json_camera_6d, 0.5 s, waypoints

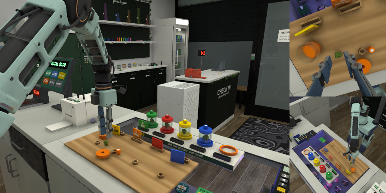R -162 146 828, 1 97 25, 70 17 -70, 35. Base. Camera 420, -1 -97 -25
{"arm": {"position": [-0.162, 0.146, 0.828], "rotation": [0.719, -0.178, 0.672, 0.695, 0.173, -0.698], "gripper": 0.035}, "base": [0.000, 0.000, 0.000]}

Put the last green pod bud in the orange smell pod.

{"arm": {"position": [-0.163, 0.177, 0.835], "rotation": [0.729, -0.175, 0.662, 0.685, 0.176, -0.707], "gripper": 0.035}, "base": [0.000, 0.000, 0.000]}
